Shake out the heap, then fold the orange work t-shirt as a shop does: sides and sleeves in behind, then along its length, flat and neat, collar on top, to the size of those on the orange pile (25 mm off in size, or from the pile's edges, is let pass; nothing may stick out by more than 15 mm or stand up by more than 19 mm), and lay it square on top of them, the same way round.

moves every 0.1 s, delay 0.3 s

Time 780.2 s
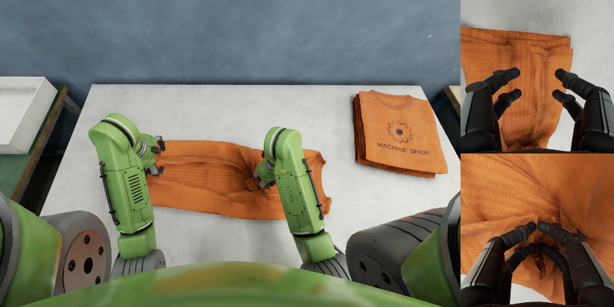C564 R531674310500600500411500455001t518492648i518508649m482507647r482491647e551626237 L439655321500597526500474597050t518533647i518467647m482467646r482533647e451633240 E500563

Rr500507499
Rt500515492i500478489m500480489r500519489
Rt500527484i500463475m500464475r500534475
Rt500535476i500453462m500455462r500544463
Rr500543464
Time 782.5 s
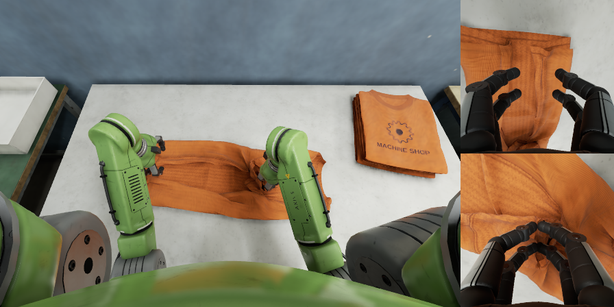C564 R533665307504600505419506442000t518493647i518508648m482504647r482495647e552622233 L439655321500597526500474597050t518533647i518467647m482467646r482533647e451633240 E500563

R503500491503494498500
R503500489503493497500
R503500489502493497500
R503500489502492497500
R504500489502492497500
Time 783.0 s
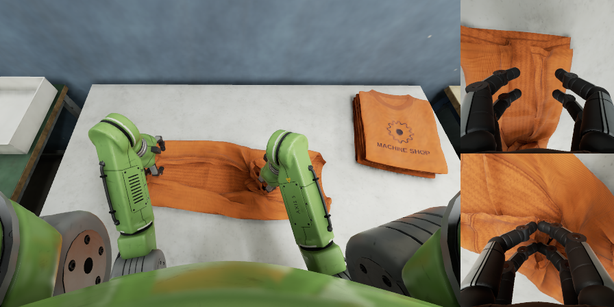C564 R534665306505600507421508439000t518493647i518508648m482504647r482495647e553622230 L439655321500597526500474597050t518533647i518467647m482467646r482533647e451633240 E500563

R504500490503493497500e507504487
R503500491502494498500e507505488 Le500501501
R502500493501496499500e504503493 Le500499500
R501499497
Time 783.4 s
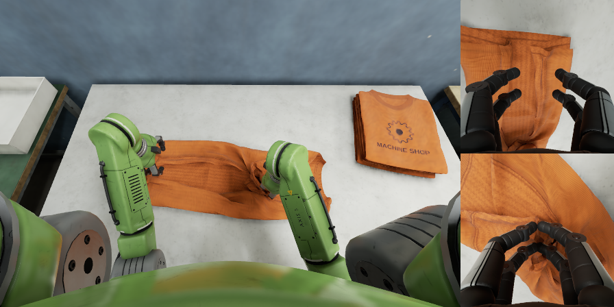C564 R535665302509599511429514431000t518493647i518508648m482504647r482495647e556621224 L439655322500597526500474597050t518533647i518467647m482467646r482533647e451633240 E500563

hold
hold
hold
hold
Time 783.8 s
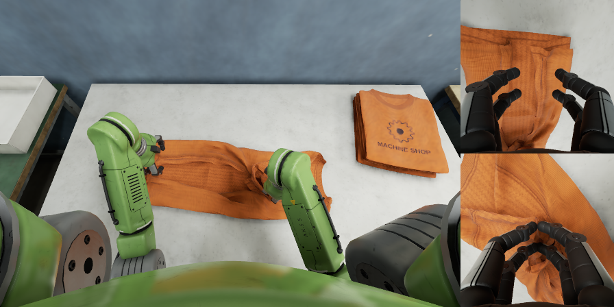C564 R536664299510599514433517427000t518493647i518508648m482504647r482495647e558622221 L439654322500597526500474597050t518533647i518467647m482467646r482533647e451632240 E500563

hold
L517501501498500495500t500495500i500505500m500504500r500496500
L533503503496501491500r500495500
L542503504494502489500t500495500i500505500m500504500r500495500e498495510
L542503503494502488500t500495500i500506500m500504500r500495500e499493510
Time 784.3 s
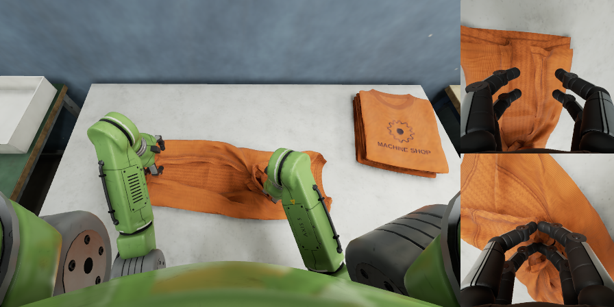C564 R536664299510599514433517427000t518493647i518508648m482504647r482495647e558622221 L439654322500597526500474597050t518533647i518467647m482467646r482533647e451632240 E500563

Re500498499 L542503503494501488500t500496500m500504500r500495500e500494509
L542504503494501488500m500504500e500500512
L542503503494502488500t500495499i500506498m500506499r500494499e501503515
L542503503495502488500t500499500i500501500m500502500r500499500e501505514
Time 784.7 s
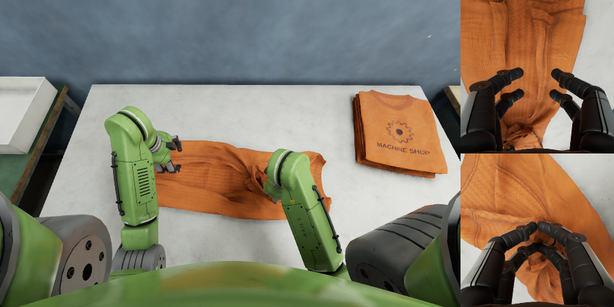C564 R536666299510599514433517427000t518493647i518508648m482504647r482495647e558622221 L455657323514597518499482598038t518527647i518473647m482472646r482527647e450631243 E500563

L542503504495501488500i500499500
L542503503494501488500m500499501
L541504503494502487500t500501500
L539505503495502488500r500501500
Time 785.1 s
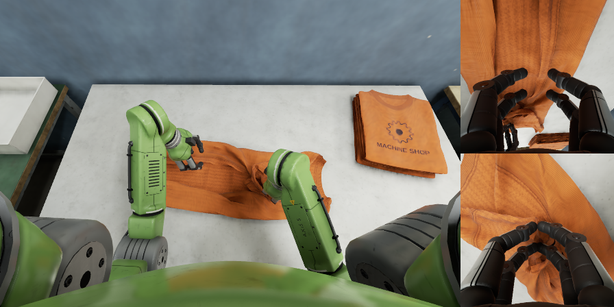C564 R536665299510599514433517427000t518493647i518508648m482504647r482495647e558622221 L473658324529595510499490600028t518522646i518478646m482477646r482522646e450631249 E500563

L538507502497501492500
L537508500
L535510499
L532510499
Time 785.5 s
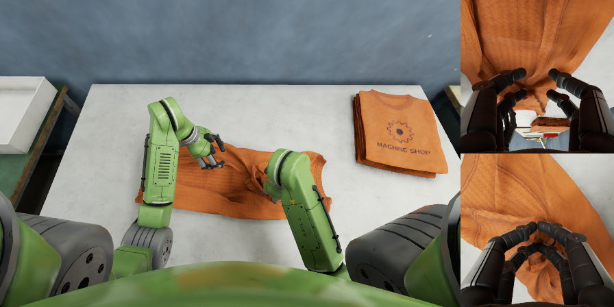C564 R536665299510599514433517427000t518493647i518508648m482504647r482495647e557622221 L490659325545589501500499600032t518524647i518476646m482476647r482523646e452634255 E500563

L520506499
L507502500
hold
hold
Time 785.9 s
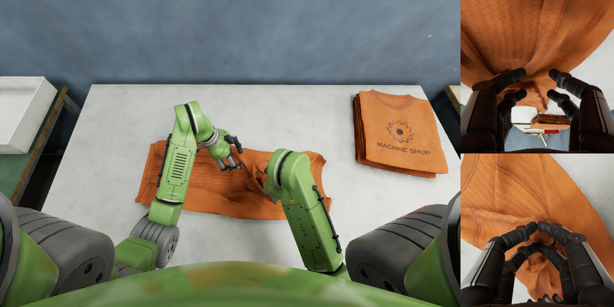C564 R536665299510599514433517427000t518493647i518508648m482504647r482495647e557622221 L505663325547588499501500600032t518524647i518476646m482476647r482524647e454636257 E500563

hold
hold
L502504499
L505509498
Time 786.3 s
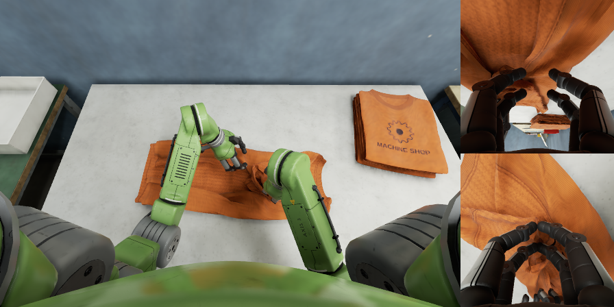C564 R536665299510599514433517427000t518493647i518508648m482504647r482495647e557622221 L507664326547588500501500600032t518524647i518476646m482476647r482524647e455636258 E500563

L507512498
L507511498
L506511498
L506511498
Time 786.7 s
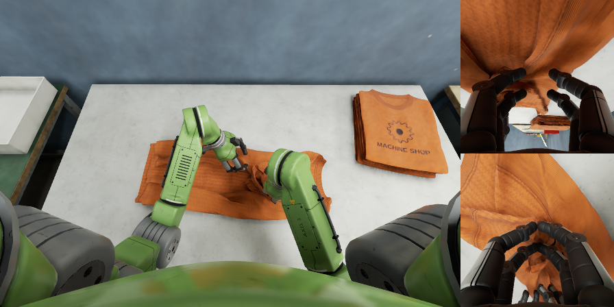C564 R536665299510599514433517427000t518493647i518508648m482504647r482495647e557622221 L508667325547588500501500600032t518524647i518476646m482476647r482524647e455637257 E500563

L504507498
hold
hold
hold
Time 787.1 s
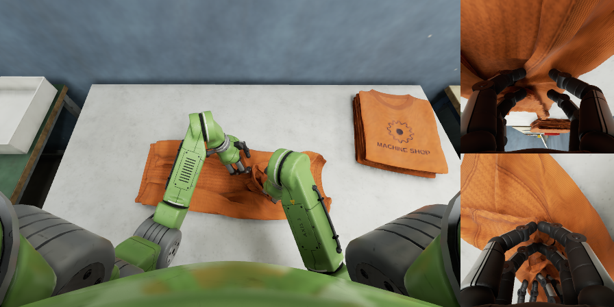C564 R536665299510599514433517427000t518493647i518508648m482504647r482495647e557622221 L511671325547588500501500600032t518524647i518476646m482476647r482524647e455638256 E500563

hold
Lt500495500i500505500m500505500r500495500
hold
Lt500495500i500505500m500505500r500495500
Lt500495500i500505500m500505500r500495500
Lt500495500i500505500m500505500r500495500
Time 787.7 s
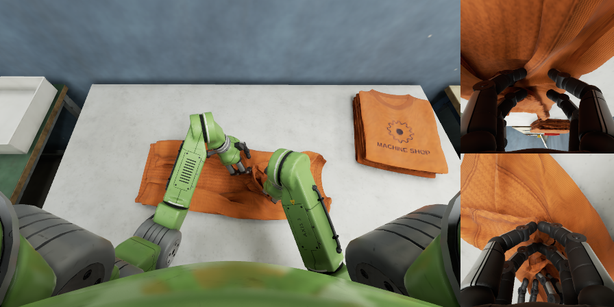C564 R536665299510599514433517427000t518493647i518508648m482504647r482495647e557622221 L511672325547588500501500600027t518521647i518478646m482478647r482522647e455638256 E500563

Lt500495500i500505500m500506500r500495500
Lt500495500i500505500m500506500r500495500
Lt500495500i500505500m500506500r500495500
Lt500495500i500505500m500506500r500495500
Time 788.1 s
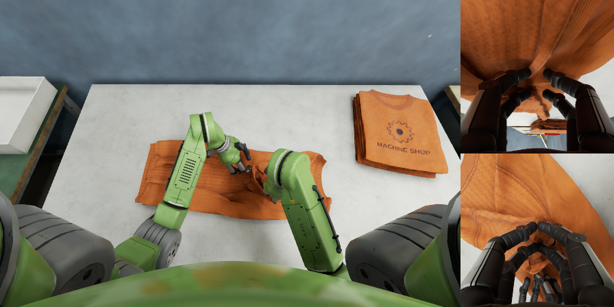C564 R536665299510599514433517427000t518493647i518508648m482504647r482495647e557622221 L511672325547588500501500600015t518515647i518484647m482484647r482516647e455638256 E500563

Lt500495500i500505500m500506500r500495500
Lt500495500i500505500m500506500r500495500
Lt500495500i500506500m500506500r500495500
Lt500494499i500507499m500506499r500494499
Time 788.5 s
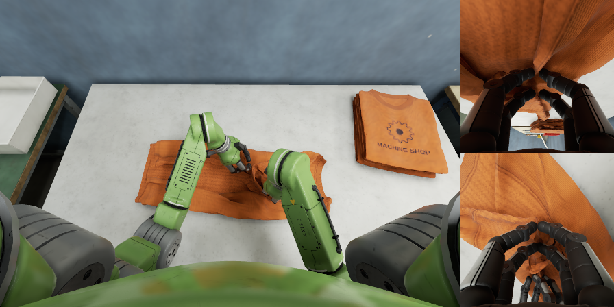C564 R536665299510599514433517427000t518493647i518508648m482504647r482495647e557622221 L511672325547588500501500600003t518508647i518489647m482491647r482510647e455638256 E500563

Lt500493499i500506499m500506499r500493500
Lt500497498i500504498r500493499
Lt500484492i500523489m500521489r500480490
Lt500472483i500539475m500537474r500464475
